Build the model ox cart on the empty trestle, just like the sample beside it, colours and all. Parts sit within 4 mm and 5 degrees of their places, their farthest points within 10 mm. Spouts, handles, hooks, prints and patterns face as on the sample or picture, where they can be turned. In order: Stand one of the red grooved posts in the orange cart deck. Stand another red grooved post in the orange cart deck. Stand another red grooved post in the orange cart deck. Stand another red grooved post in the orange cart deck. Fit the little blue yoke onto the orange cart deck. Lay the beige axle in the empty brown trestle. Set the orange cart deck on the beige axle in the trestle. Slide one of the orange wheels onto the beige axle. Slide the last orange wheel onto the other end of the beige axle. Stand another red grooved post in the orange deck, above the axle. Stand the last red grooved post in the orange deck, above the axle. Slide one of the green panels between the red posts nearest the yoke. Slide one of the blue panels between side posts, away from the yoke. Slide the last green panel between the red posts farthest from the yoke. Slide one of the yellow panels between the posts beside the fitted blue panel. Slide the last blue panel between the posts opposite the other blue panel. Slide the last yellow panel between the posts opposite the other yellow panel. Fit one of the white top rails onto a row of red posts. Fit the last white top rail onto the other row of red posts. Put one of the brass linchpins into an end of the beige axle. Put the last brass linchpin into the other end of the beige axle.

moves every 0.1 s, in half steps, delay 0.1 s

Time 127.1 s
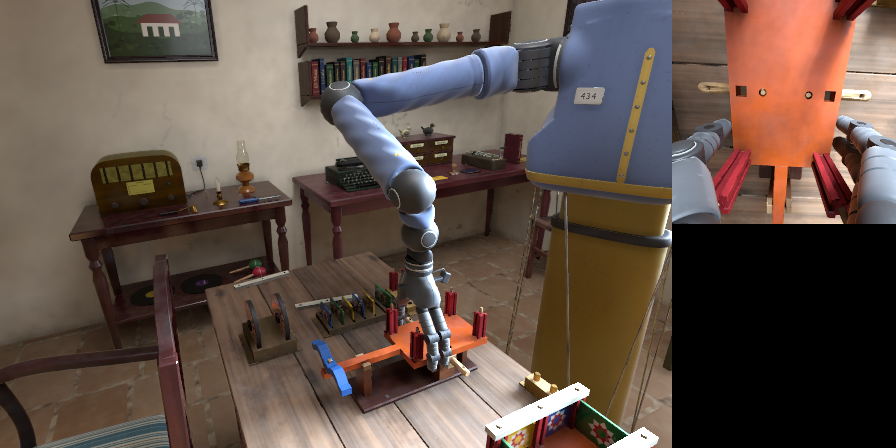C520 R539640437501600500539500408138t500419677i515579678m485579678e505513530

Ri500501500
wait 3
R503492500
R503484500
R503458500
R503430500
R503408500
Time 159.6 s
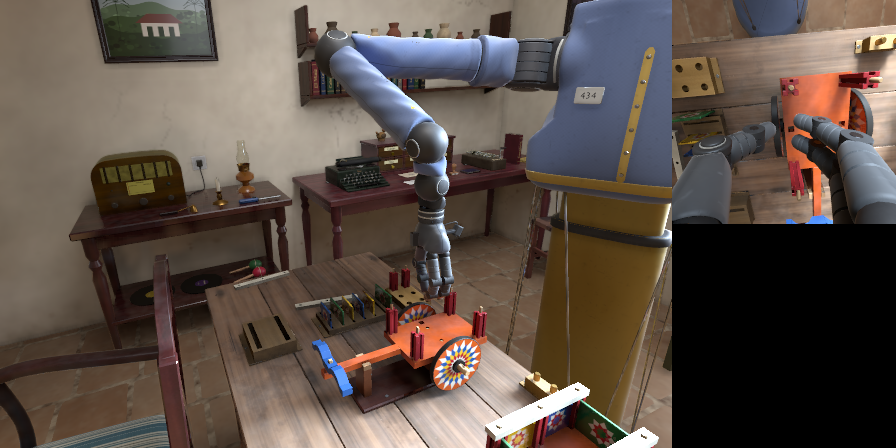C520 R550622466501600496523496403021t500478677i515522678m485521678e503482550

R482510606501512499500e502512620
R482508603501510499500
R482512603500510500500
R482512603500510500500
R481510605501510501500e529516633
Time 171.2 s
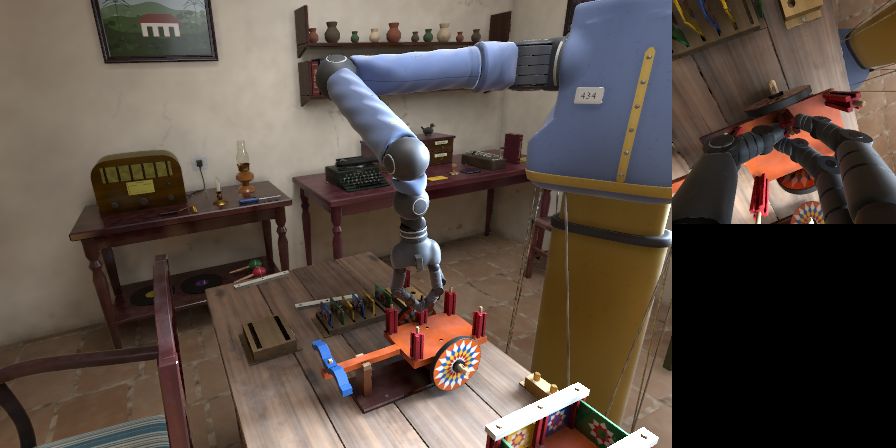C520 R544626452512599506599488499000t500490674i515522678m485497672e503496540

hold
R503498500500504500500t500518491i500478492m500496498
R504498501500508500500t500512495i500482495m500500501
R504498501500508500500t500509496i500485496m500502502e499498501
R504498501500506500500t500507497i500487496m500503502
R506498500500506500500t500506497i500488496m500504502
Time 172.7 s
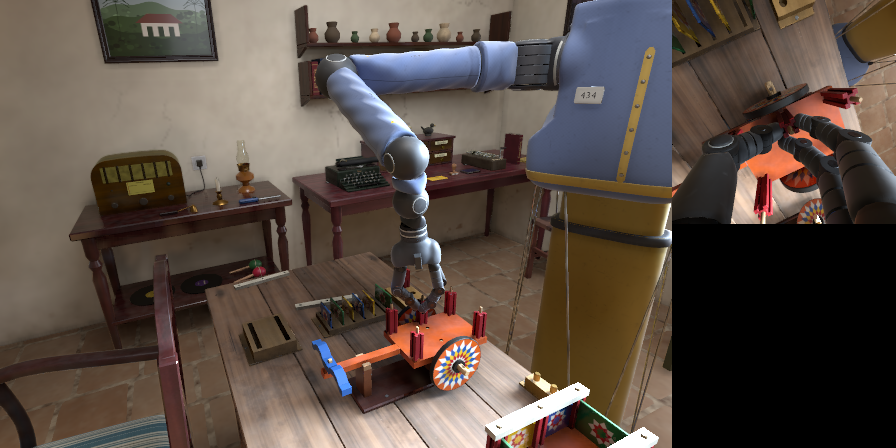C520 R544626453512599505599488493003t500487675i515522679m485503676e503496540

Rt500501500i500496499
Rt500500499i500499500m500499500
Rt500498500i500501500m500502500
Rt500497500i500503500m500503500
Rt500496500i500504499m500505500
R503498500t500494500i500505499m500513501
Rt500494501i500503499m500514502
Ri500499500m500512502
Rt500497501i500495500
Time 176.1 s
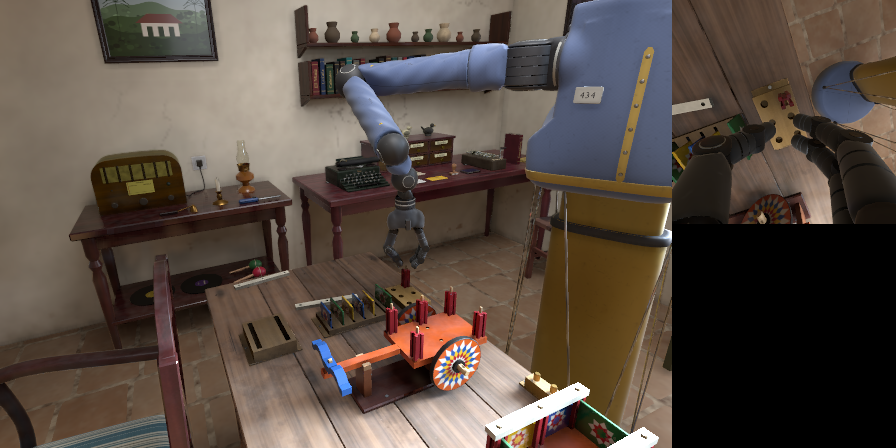C520 R549635529504600501600496500021t500478676i515521678m485521678e518501619

R506514525
R504508513
R503504506
hold
hold
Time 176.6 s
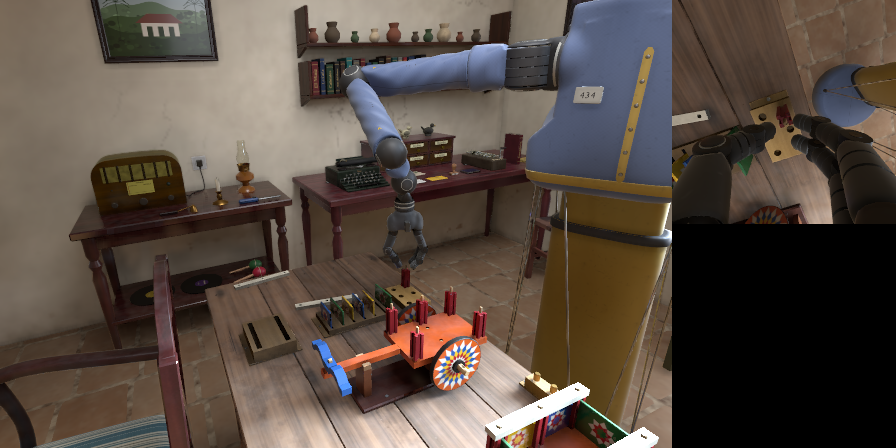C520 R550637533504600501600496501021t500478676i515521678m485521678e521501623

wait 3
R504506499501500501500
R506516497
R503522497501500501500
R501524499
R503520500
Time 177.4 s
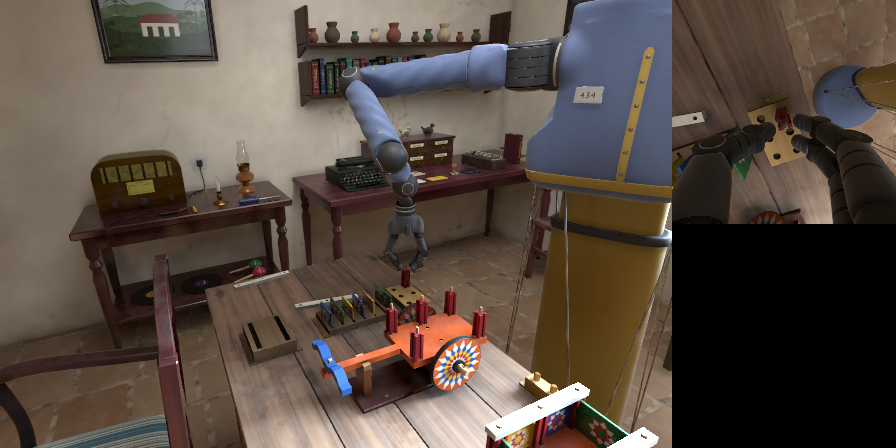C520 R550641533503600502600497501021t500478676i515521678m485521678e519503620

R504514501e506514506
R504506499
hold
hold
R503498500t500504500i500496500m500495500
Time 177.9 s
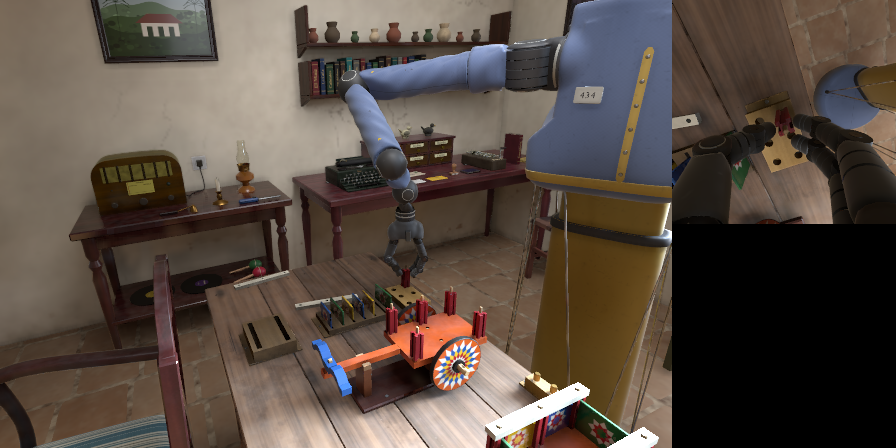C520 R550644533503600502600497501021t500478676i515521678m485521678e519505620

hold
Rt500505500i500496500m500494500
Rt500505500i500495500m500494500
Rt500499500i500501500m500494500
Rm500494500
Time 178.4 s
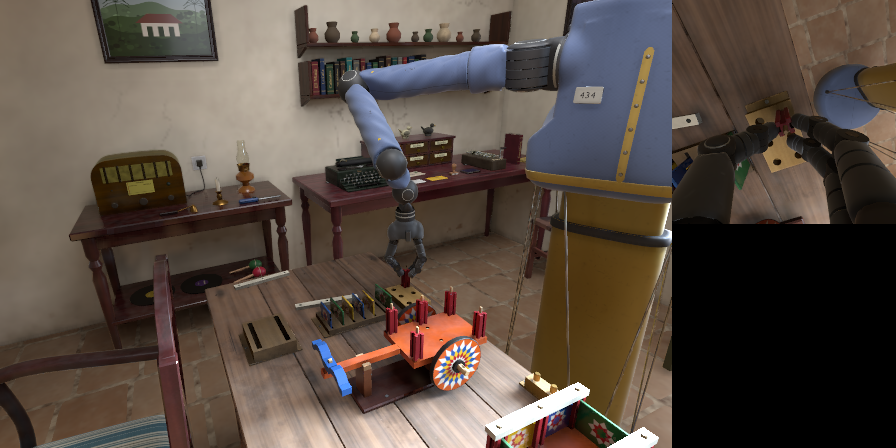C520 R550645533503600502600497501011t500482677i515518679m485514678e519505620

Rm500494500
Rt500504499i500496499m500498499
Rt500508498i500493499m500497498
Rt500511496i500491497m500496497
Ri500491497
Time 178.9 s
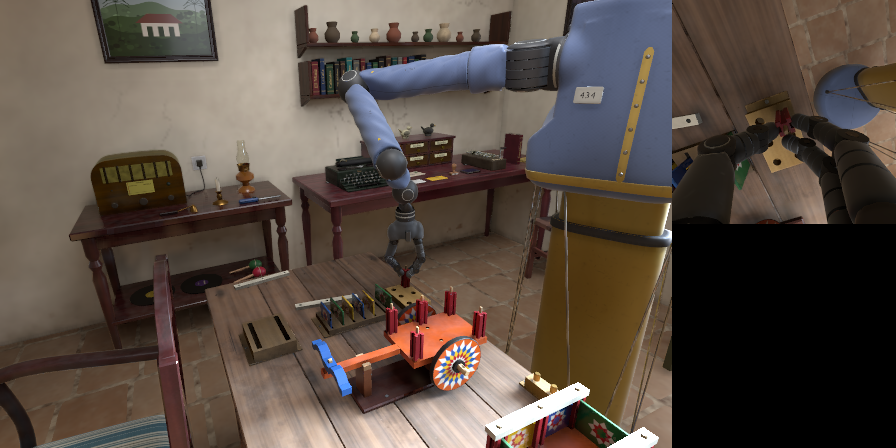C520 R550645533503600502600497501006t500484676i515518679m485507677e519505620

Ri500490496m500497498
Ri500489496m500498499
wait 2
R503486500t500514494i500484494m500495498
R503472500t500523489i500477490m500488494
R499450499t500525488i500475489m500487494
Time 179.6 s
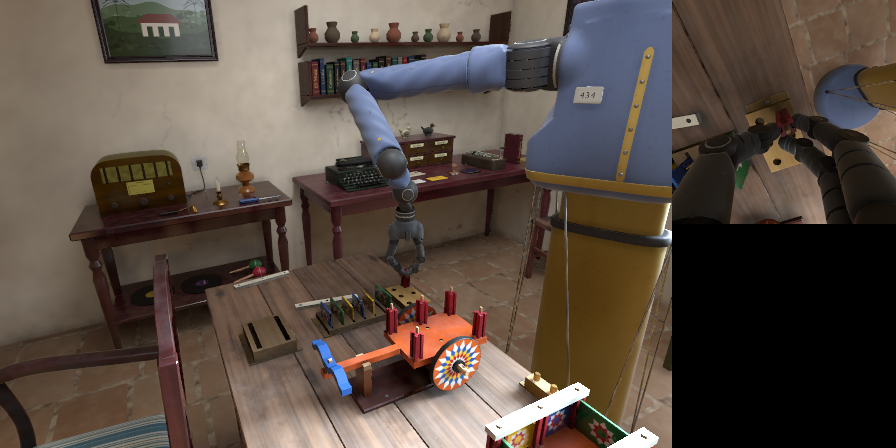C520 R550644533503600502600497501003t500485675i515518678m485503675e519505620

R494432497t500524488i500473488m500491495
R492412497t500522489m500494497
R490400496i500471488
R487394487
R489400477e500472503
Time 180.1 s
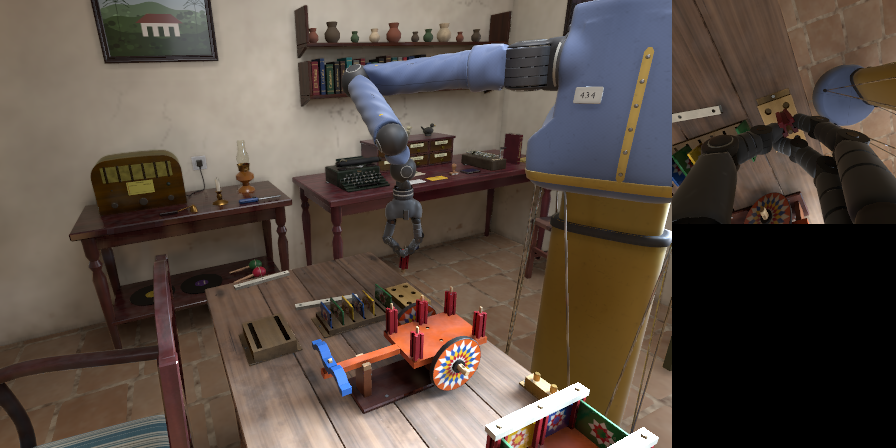C520 R547622532503600501600497501000t500488675i515520679m485496671e523498628

R494410455e479472468
R498426431503500500500e464472434
R505452409503500497500e451474404
R509472397503500497500e446464381
R514488395e451466373
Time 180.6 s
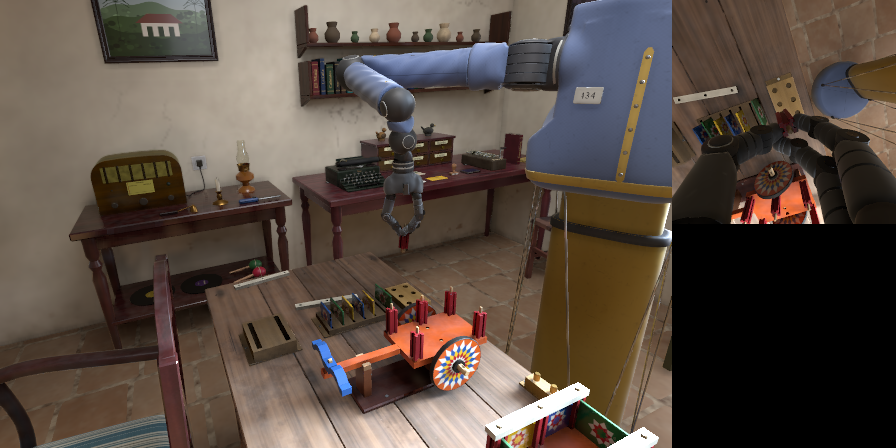C520 R546604515504600502600496501000t500488675i515520679m485496671e513490608

R515492394501500499500i500470487m500494497e458462374
R518498397e467460377
R515496397500500497500e475468386
R515496397e482484390
R514496395
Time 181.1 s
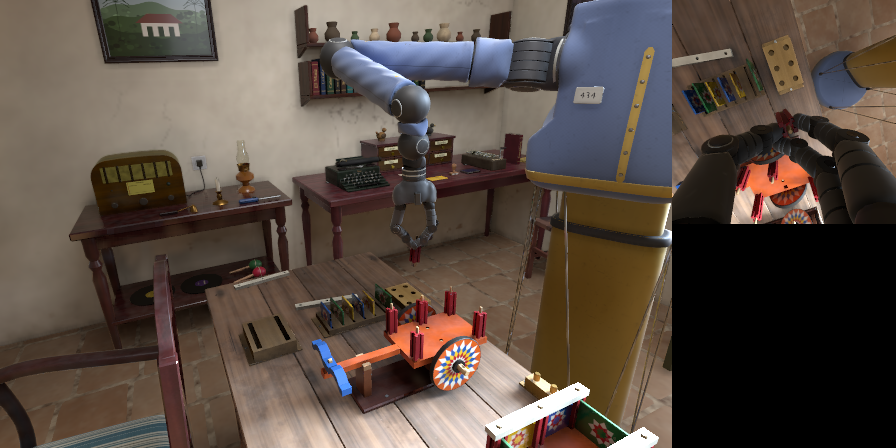C520 R549603487506600504600494501000t500488675i515520679m485495671e504481572

R514498395500500500500
R514498395501500499500
R515498397e500500401
R516500395499502499500e505502404
R516508398499502499500e508508407
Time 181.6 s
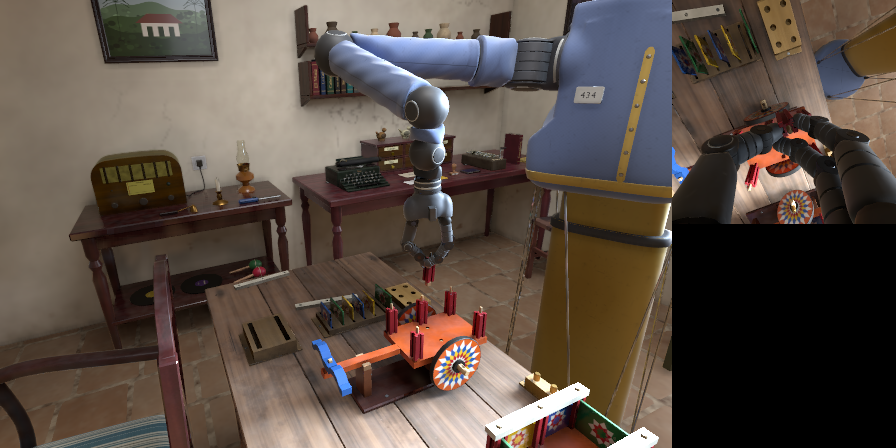C520 R552603462507600506600493501000t500488675i515519679m485495671e503480547

R514518401e512514405
R511530412499500499500
R511538424
R508540441500500500500t500521490i500470486
R505536458500500500500
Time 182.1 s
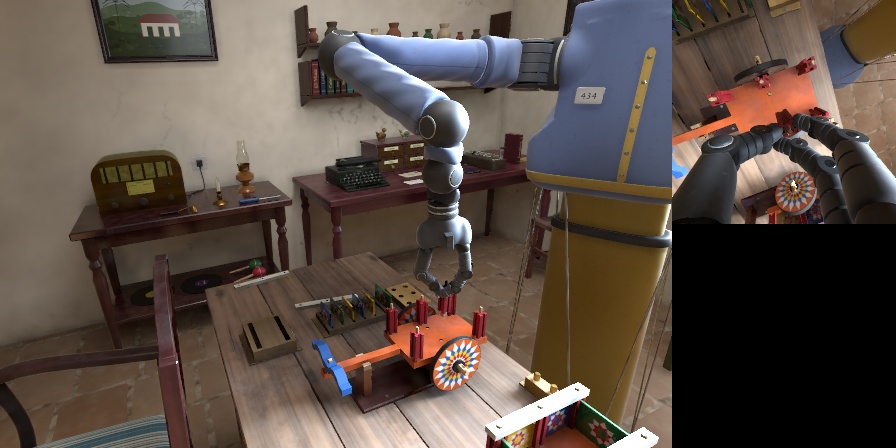C520 R555610435509599506600491500000t500488675i515519679m485495671e507485518

R504528470
R504520482
R504512490
R504504496
R504500499
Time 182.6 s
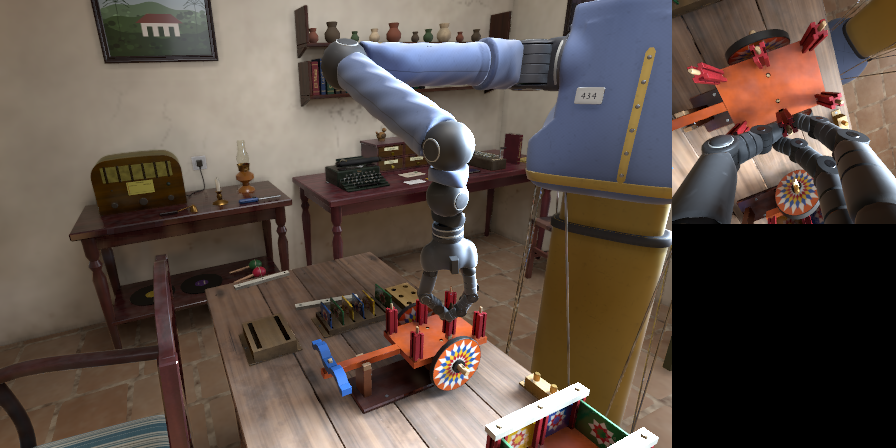C520 R555617429509599506600491500000t500487675i515519679m485495672e508489514

hold
hold
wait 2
R503504500501502499500i500469486
R501512501501504499500
R501516501501504499500e499508499
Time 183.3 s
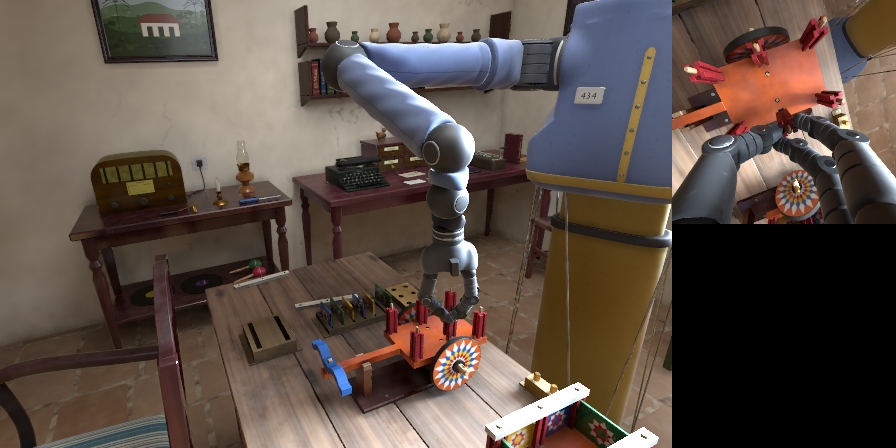C520 R555618429510599507600490499000t500487675i515519679m485495672e508490513

R501512501501504499500
R503504500
R504502501
R503500500
R503502500
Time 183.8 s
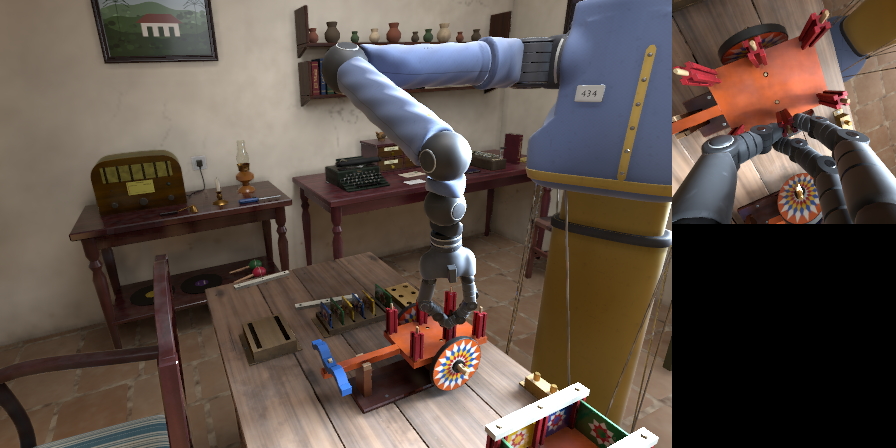C520 R555621429511599507599489497000t500487675i515519679m485495672e508491513

R503504500
R503504500
R503502500
hold
Rt500521490i500469485
hold
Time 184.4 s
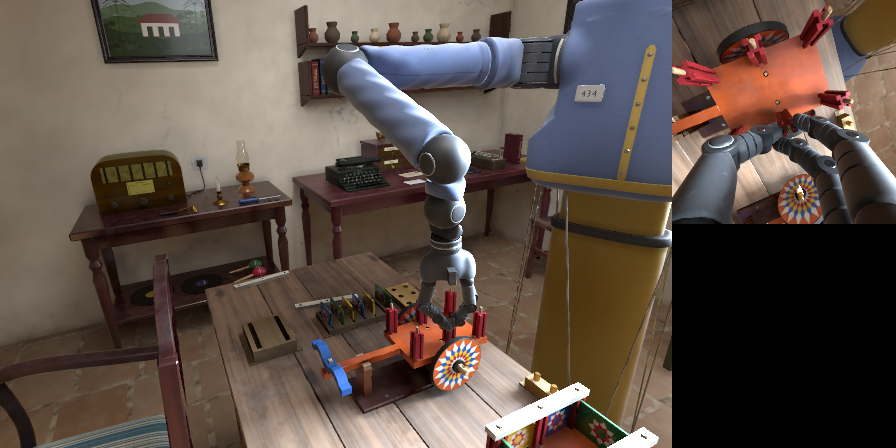C520 R555622429511599507599489497000t500487675i515519679m485495672e508492513

hold
R503506500
R503512500
R501518501500502500500
R501520501
R501518501
R501514501
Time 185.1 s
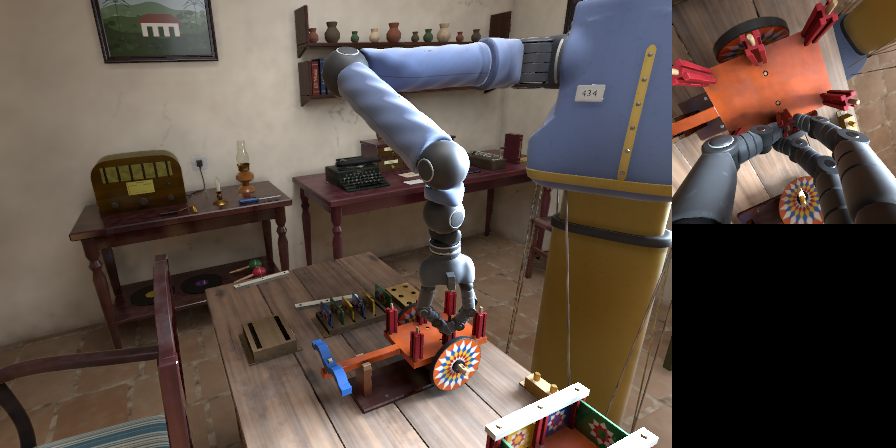C520 R554625429511599507599489496000t500487675i515519678m485495672e508494513

R500514503
Rt500525487i500474490
hold
hold
R503506503
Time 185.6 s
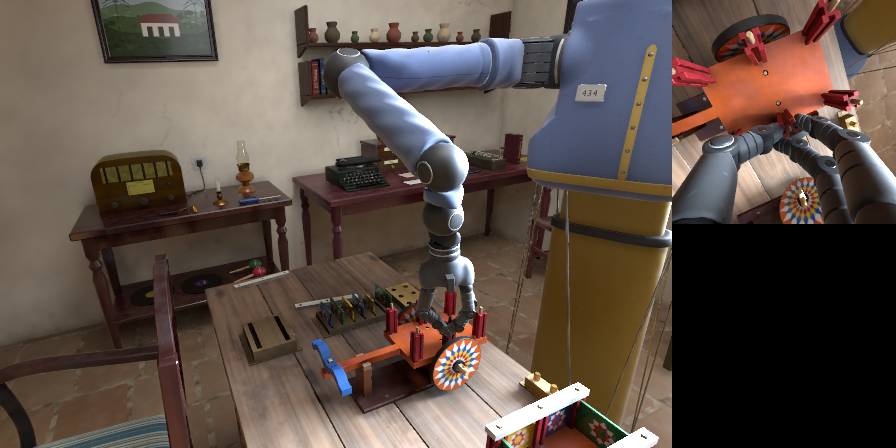C520 R554626429511599507599489496000t500489675i515520679m485496672e508495512

R503502503
R503498503
R501496501
R503496500
hold
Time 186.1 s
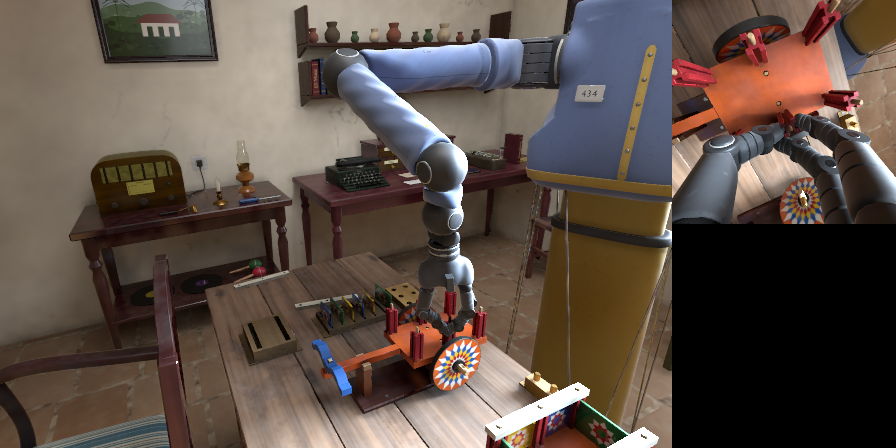C520 R554626429511599507599489496000t500489675i515521679m485496672e508494513

Rt500523487
hold
Rt500517491i500478492m500495497
Rt500506497i500492498m500498499
Rt500499500i500501500m500501500
Rt500498500i500502500m500502500
Rt500497500i500503500m500504501
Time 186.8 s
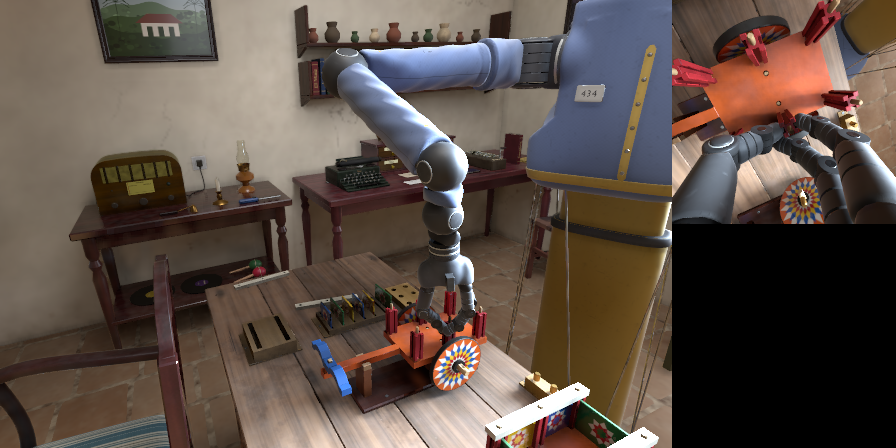C520 R554625429511599507599489496000t500488675i515522680m485496672e508494513

Rt500496500i500503500m500505501
Rt500494501i500504499m500517504
Rt500494501i500502498m500519505
Rt500495501i500499499m500520505
Ri500496499m500511503
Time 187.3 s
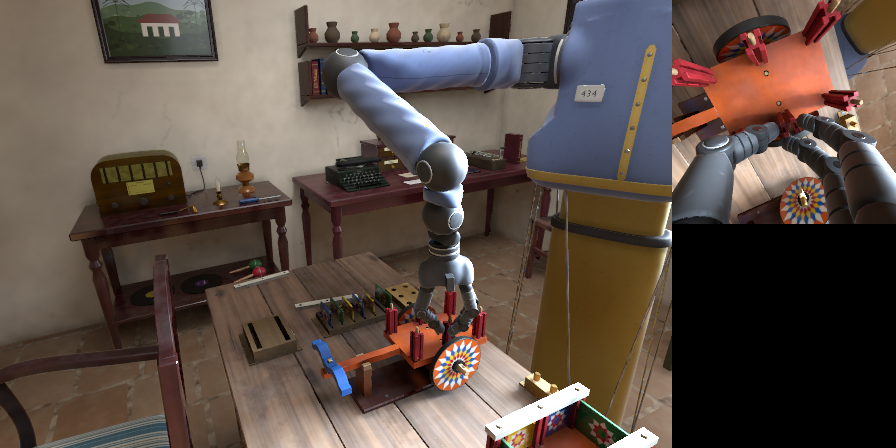C520 R554626429511599507599489496017t500480676i515526678m485513676e508494513

Ri500495500
hold
Rt500499500i500497500
hold
Ri500498499
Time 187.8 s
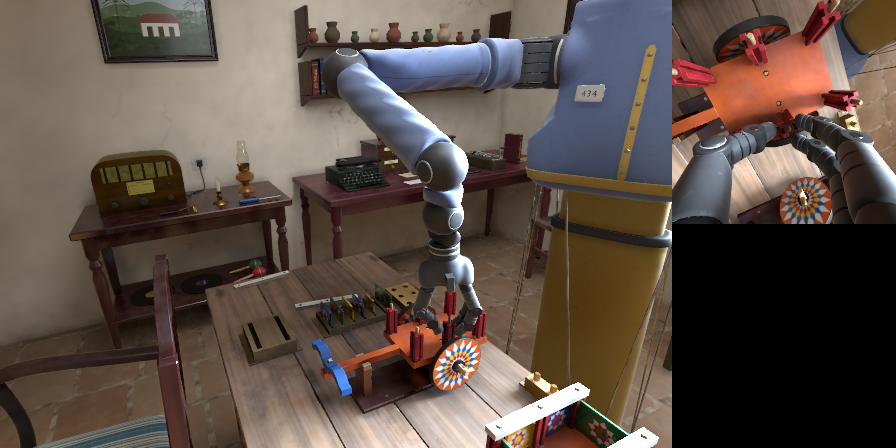C520 R554626429511599507599489496021t500478676i515523679m485521678e508494513

R503496500i500497499
R501486501
R501474501i500499499
R501452501t500503499i500497499m500497499
R501436510500498500500t500508497i500493498m500494498e493460521
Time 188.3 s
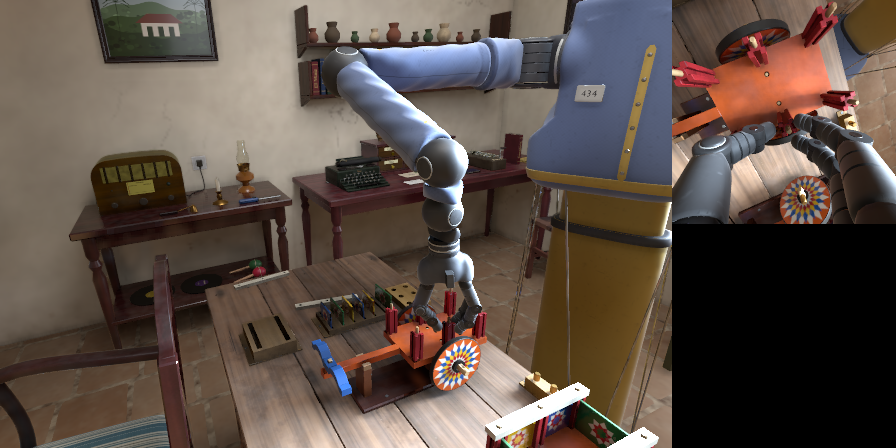C520 R554623429511599507599489496021t500478676i515521678m485521678e508493514

R493438541499492501500t500513495i500490497m500490497e488460550
R482458575499488501500t500512496i500491497m500491497e482468578
R474482595499486501500t500496502i500502501m500502501
R471498601499484504500t500490505i500507503m500507503
R472508602499482504500t500490504m500507503
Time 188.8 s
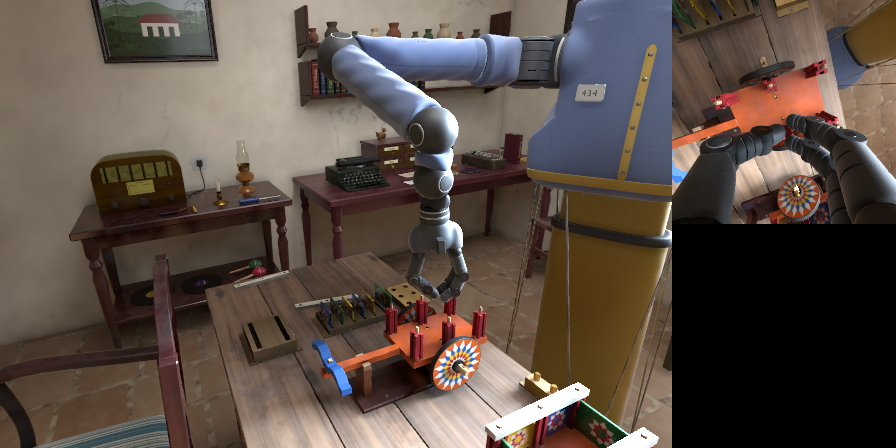C520 R550611443509599506599490504000t500489672i515512675m485512675e505484529

R474508598497482503500
R474510601497484503500e495500608
R474510603499484504500
R475510602499484504500
R474512601497484503500
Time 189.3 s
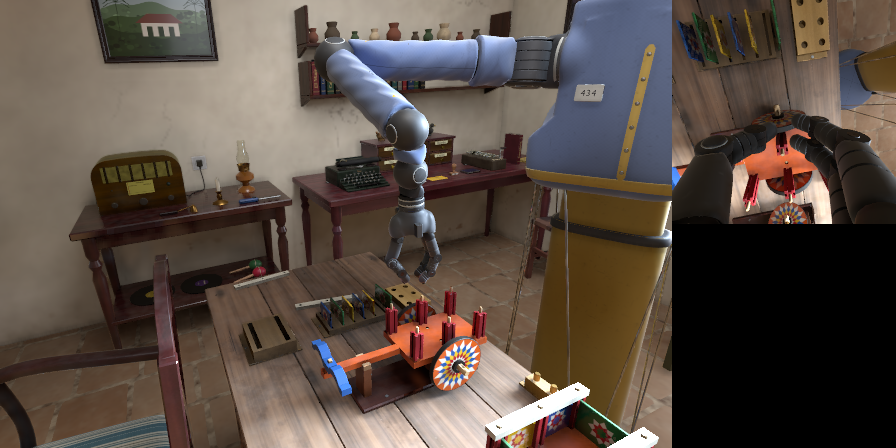C520 R542614470505600504598494519017t500479676i515519678m485519678e502484557

R472520599497484503500
R475530596497484503500e519520609
R478544591499484504500e519522600
R478554582497486503500e520530588
R482562569497490503500e520530576
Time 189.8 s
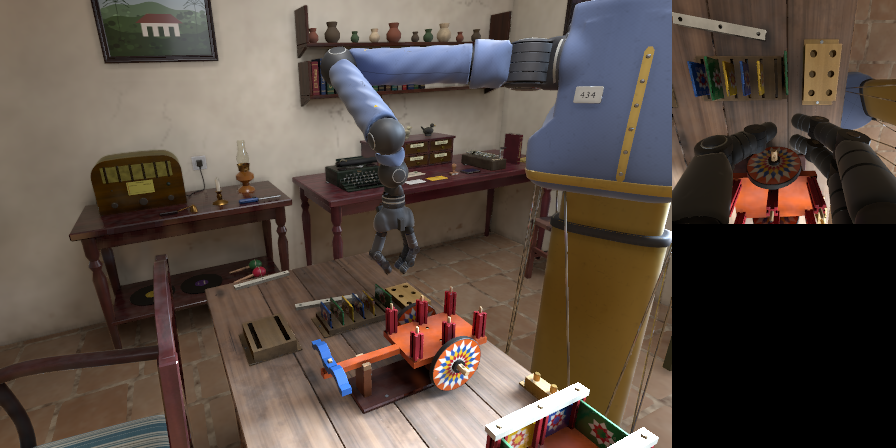C520 R533623498502600501593498536017t500479676i515519678m485519678e507490591

R488570558499492501500
R490560544499492501500e517544551
R493552535499494501500e516542547
R496538527499496501500
R499526518
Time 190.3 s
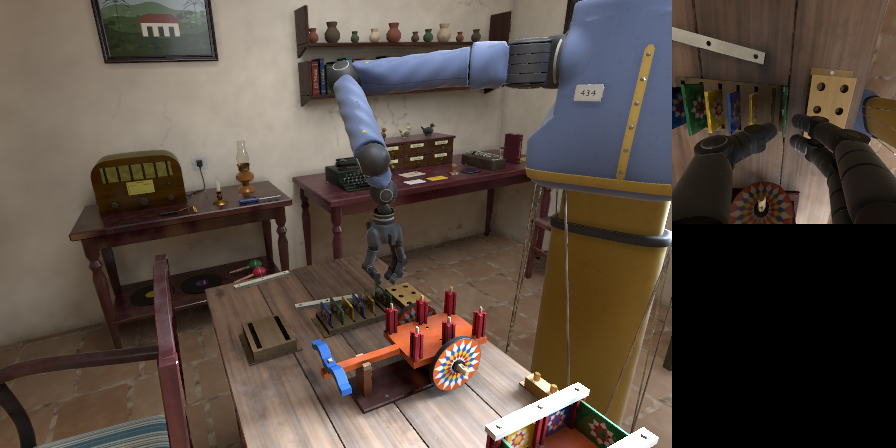C520 R530640512501600500591499542017t500479676i515519678m485519678e511500603

R500512508499498501500
R500506506
hold
R503498500
hold
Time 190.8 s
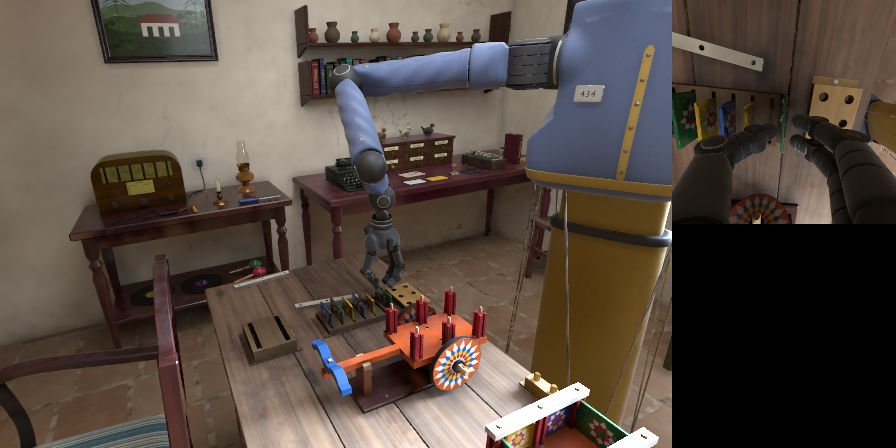C520 R529644514501600499590500543017t500479676i515519678m485519678e511501604

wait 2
R503504500
R504512499499502501500
R504520499
R503522500
R504518501
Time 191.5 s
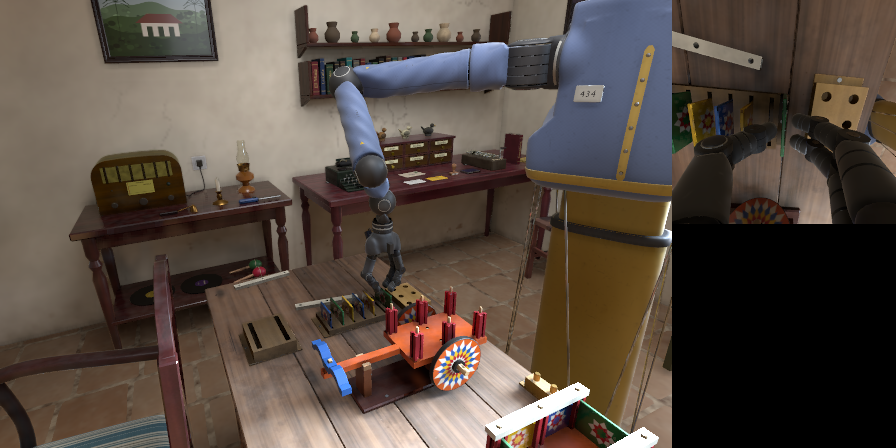C520 R529648513500600499591500542017t500479676i515519678m485519678e511503603

R503510500
R501502499
hold
Rt500504500i500496500m500496500
Rt500505500i500495500m500495500
Ri500495500m500495500
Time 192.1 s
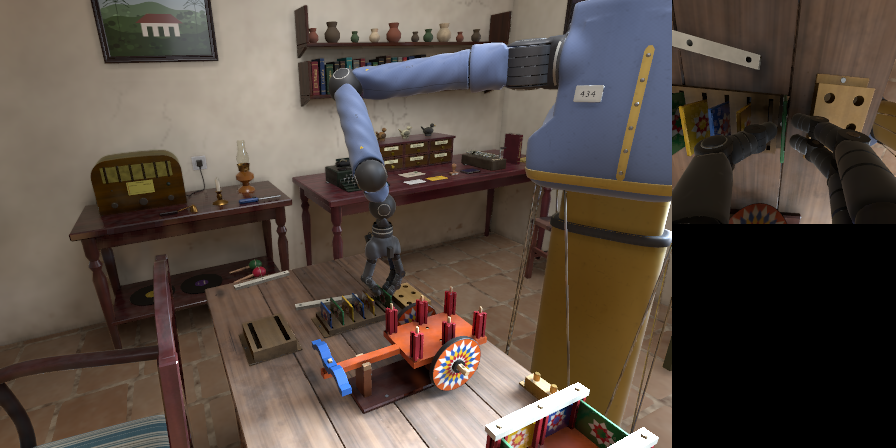C520 R529650513500600499591500542014t500481676i515517678m485517678e511503602

Rt500505500i500495500m500495500
Rt500504500i500495500m500495500
Rt500505500i500495500m500495500
Rt500499500i500495500m500498500
Rt500504498i500497498m500497498
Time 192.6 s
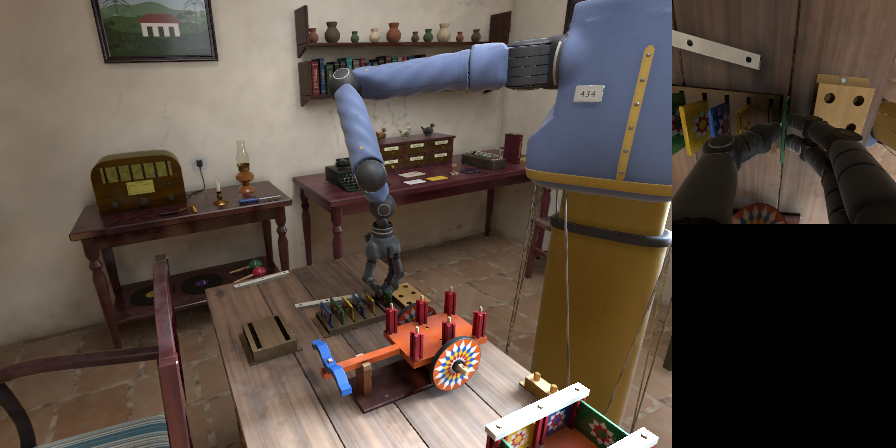C520 R529650513500600499591500542003t500486677i515512678m485512678e511503602

Rt500508496i500495497m500494497
Rt500513494i500493496m500492496
Rt500512495
hold
hold
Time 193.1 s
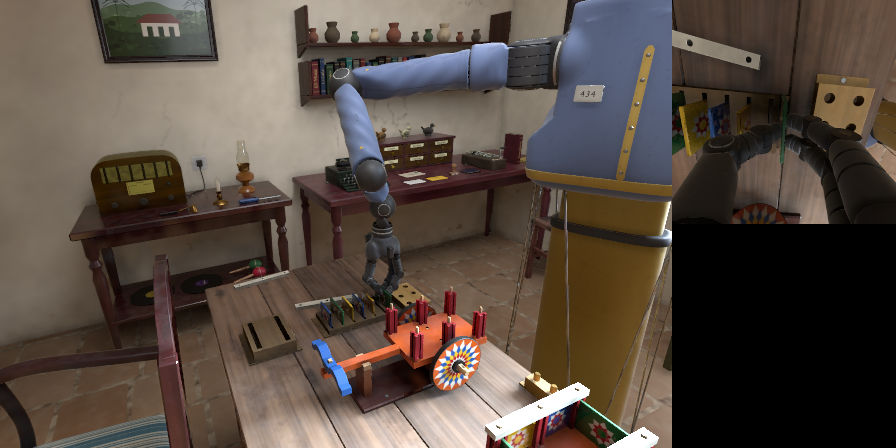C520 R529650513500600499591500542000t500488676i515510678m485510678e511503602

R504488501t500510496
R503474500
R503452500
R503432497e507472516
R504414490
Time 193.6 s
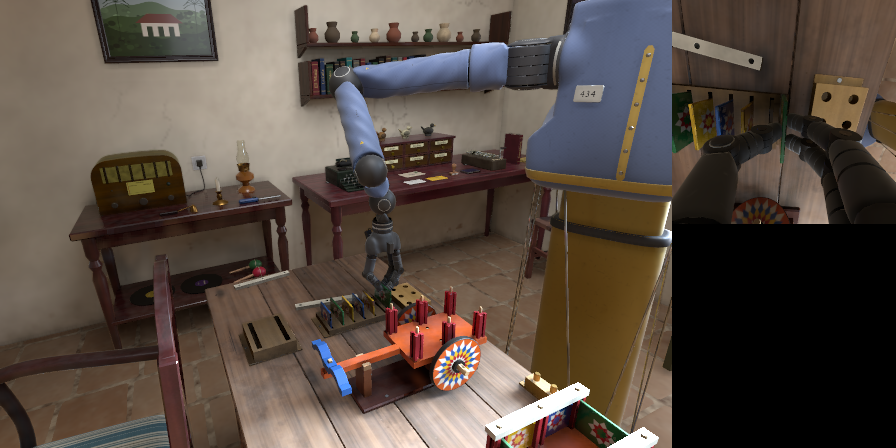C520 R529643514500600499591501542000t500488676i515511678m485511678e512500606

R504402476
R504406456503500500500
R504418439
R502432418e474470424
R505448407501502499500e473472411
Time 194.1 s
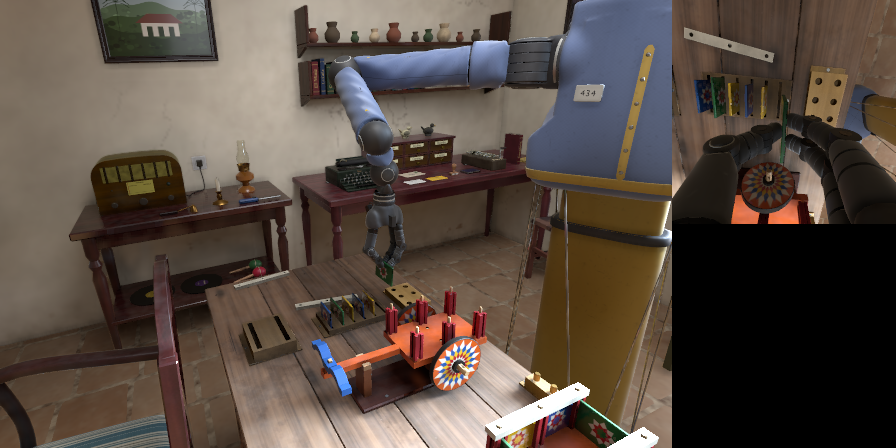C520 R529622505500600499591501542000t500488676i515511678m485511678e510493602

R507458402501502499500e474476407
R507464402e478480405
R507466402501500499500
R507468402
R507466400500502500500
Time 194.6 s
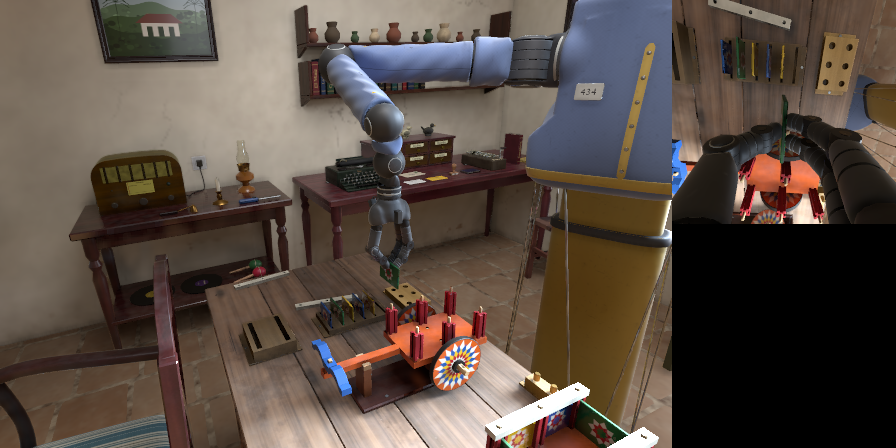C520 R530610477501600500591499541000t500488676i515511678m485511678e503485570

R507466400499502499500
R505466401e500482409
R507468402e505462401
R507474405500500500500e508454404
R505478412500502500500e509470414
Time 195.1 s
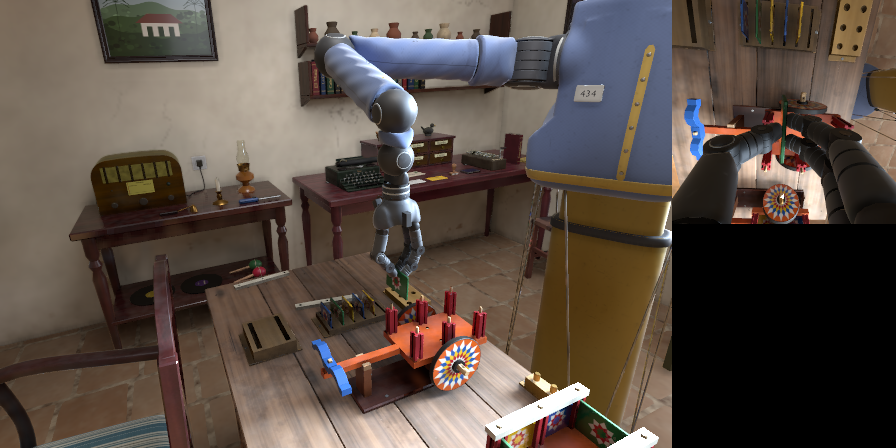C520 R531603453502600501591498541000t500488676i515511678m485511678e503480549

R505494429e508496432
R505510443e507508445
R504520467499500499500e503518469
R503520486
R503514497
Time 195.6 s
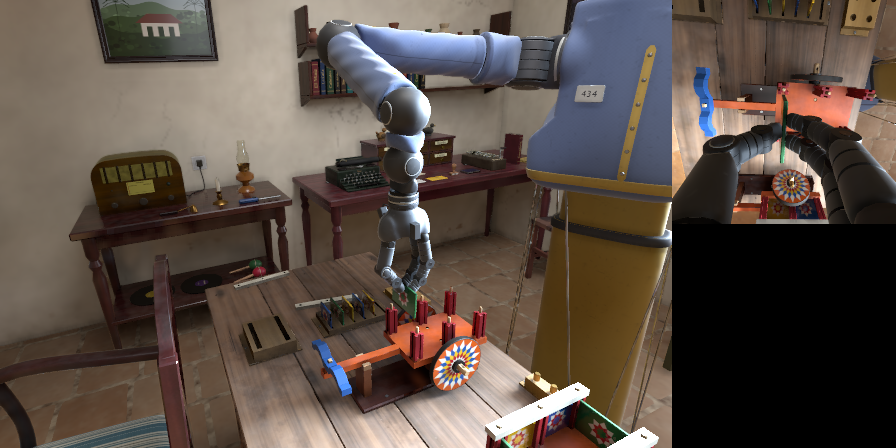C520 R531603435503600501592497540000t500488676i515511678m485511678e505477531

R503506500
R504502501
hold
hold
hold
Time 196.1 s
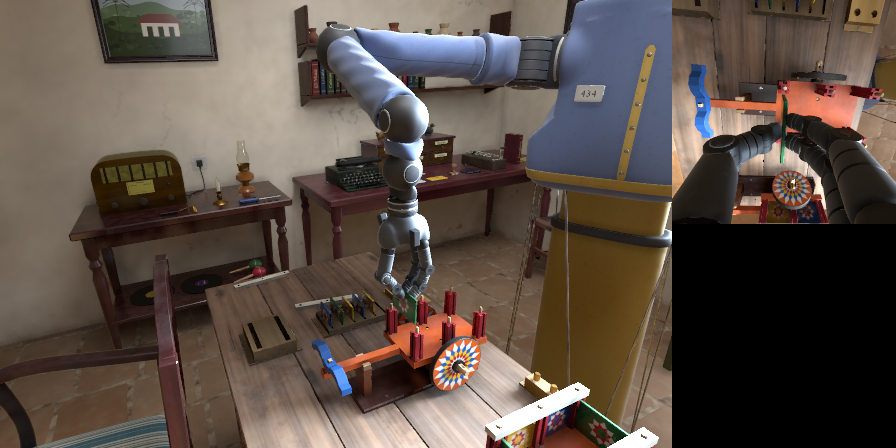C520 R531606435503600500592497540000t500488676i515511678m485511678e505479530

hold
R501502504501500499500
R500508506500500497500
R501512504500500497500
R501512501
R504510499
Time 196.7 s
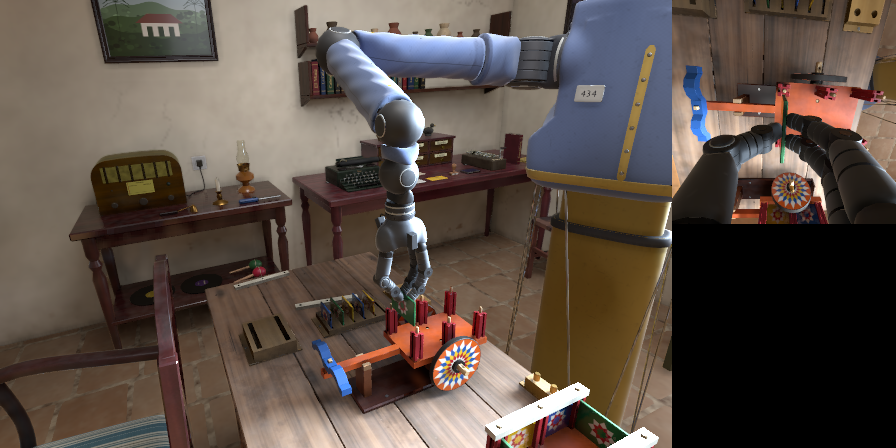C520 R531608436505600501592495540000t500488676i515511678m485511678e504480531

R504506499
R503504500
R503502500
R503500500
hold
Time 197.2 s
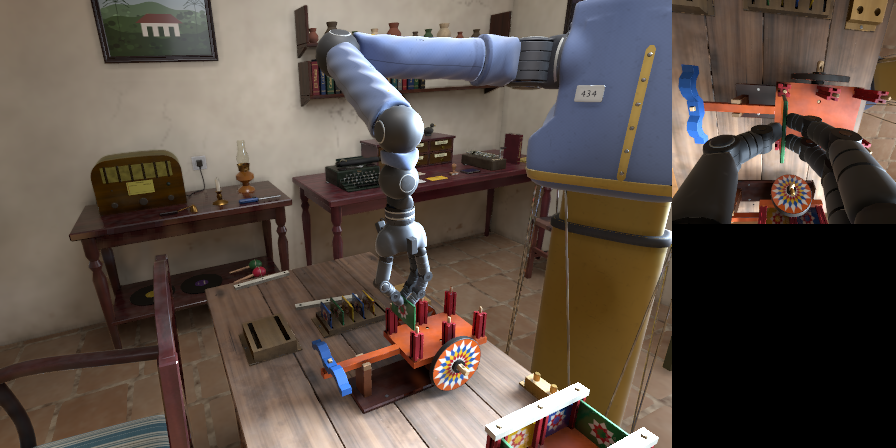C520 R531610435505600501592495540000t500488676i515511678m485511678e504482531

R503498500
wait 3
R503506500
R503516500
R504524501
R503528500
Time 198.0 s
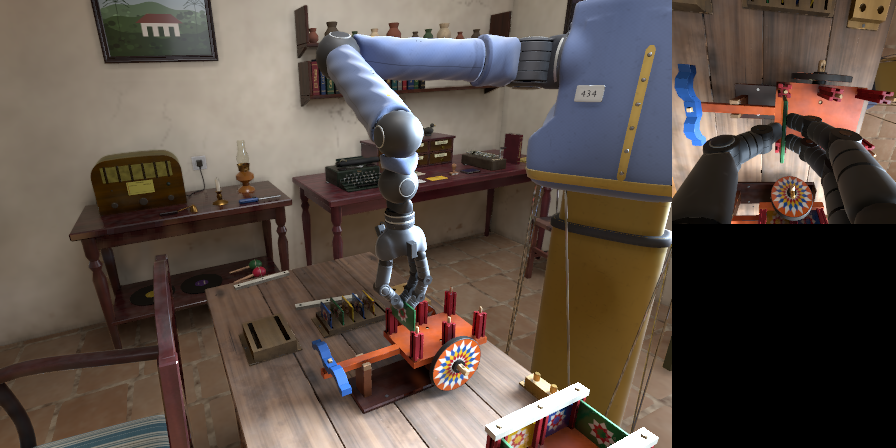C520 R531614435505600501592495540000t500488676i515511678m485511678e504484530

R503530500
R503530500
R504530501e500518494
R503528500e500516494
R503522500e501514493
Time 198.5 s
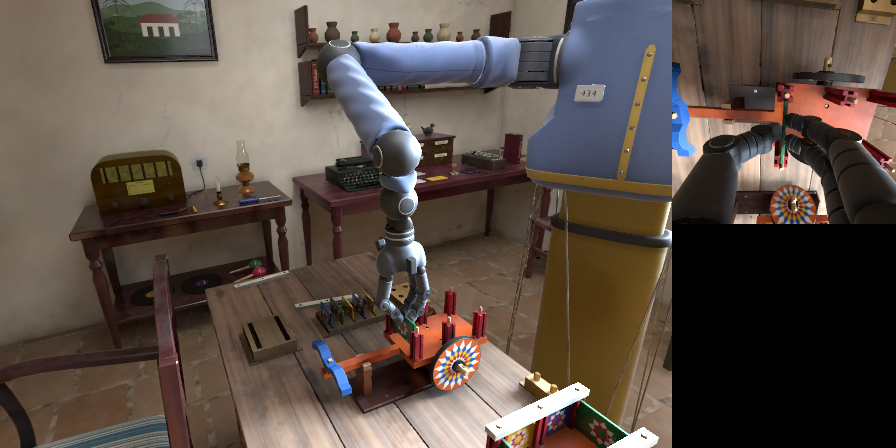C520 R531622435505600501592495540000t500488676i515511678m485511678e504488529

R504516501
R503506500
Rt500508497i500494498m500494498
Rt500503499i500498499m500498499
Rt500499500i500501500m500501500
Rt500498500i500502500m500502500
Rt500497500i500503500m500503500
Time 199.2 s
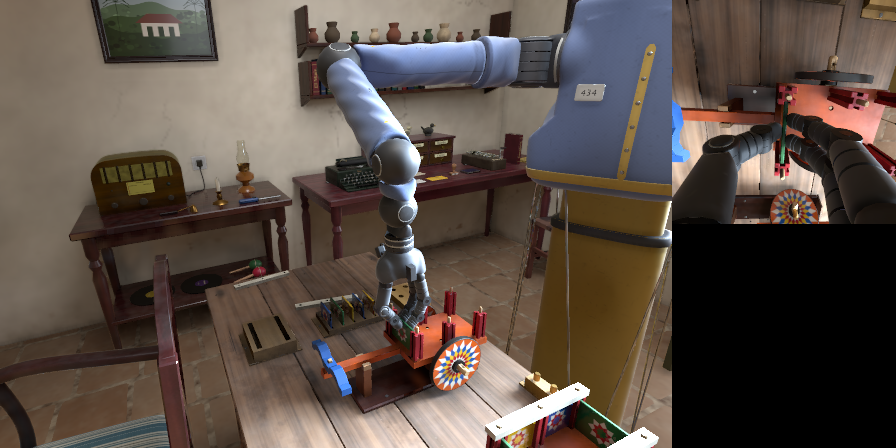C520 R530625435505600501592495540003t500486676i515512678m485512678e504490528

Rt500496500i500504500m500504500
Rt500494500i500506500m500506500
Rt500496500
hold
Rt500499500
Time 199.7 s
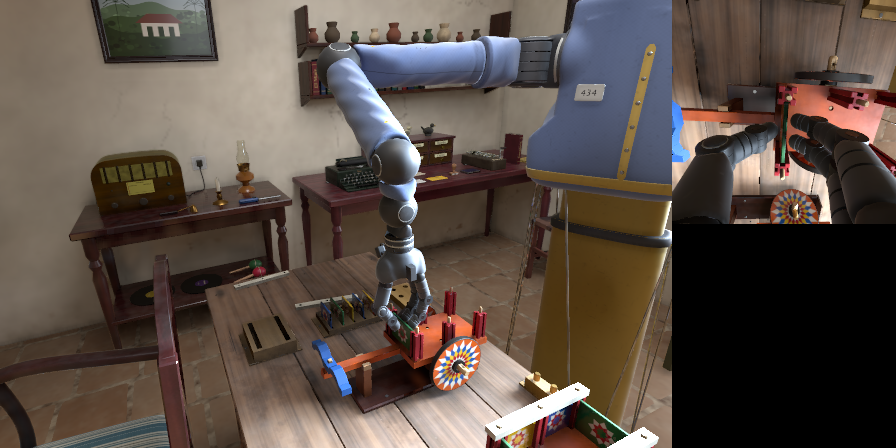C520 R530625435505600501592495540016t500480676i515518678m485518678e504490528

hold
hold
hold
R504488501
R503474503t500503500i500497500m500498500
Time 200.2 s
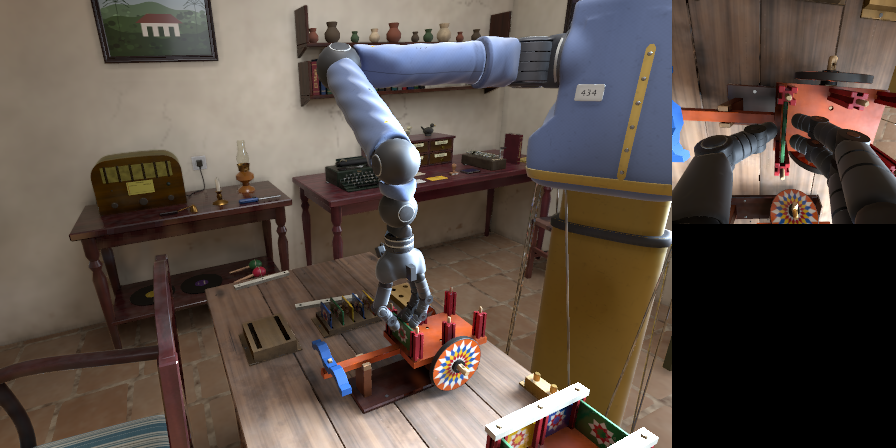C520 R531625435505600501592495540017t500480676i515519678m485519678e504490528

R497452506t500503499i500498499
R490436516t500502500i500498500
R470436538t500503499i500497499m500498499
R454452561501500501500t500500501i500499500m500499500
R440470578500502503500t500502499i500498499m500497499
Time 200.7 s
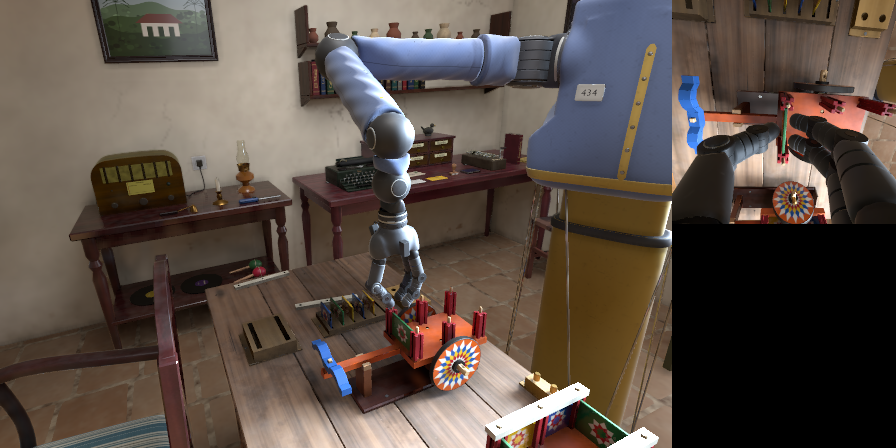C520 R524611443504600501592496540010t500483676i515516677m485516677e503482540

R438486582t500499501i500501501m500501501
R437494584m500501501e499496589
R437496581500500503500m500501501e503494579
R438500580
R437504581500500503500
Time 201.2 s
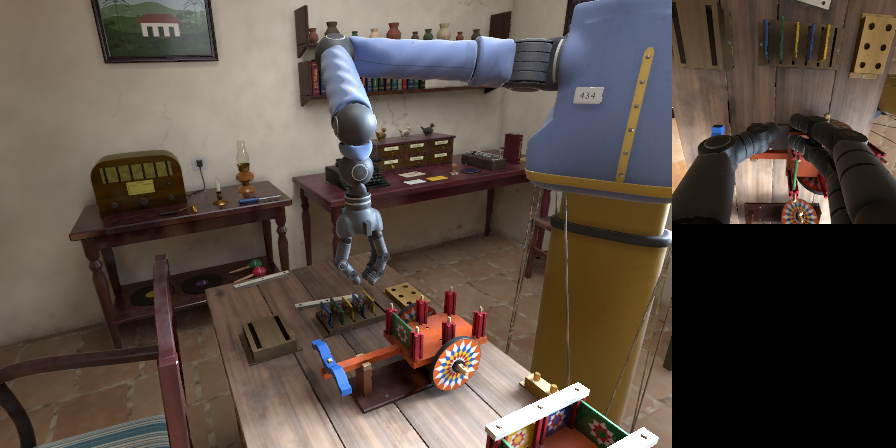C520 R508610463503600500592497539012t500482677i515517678m485517678e503481559

R441522579
R444538577500500503500e506520562
R451556564
R456570555501502504500
R471580541
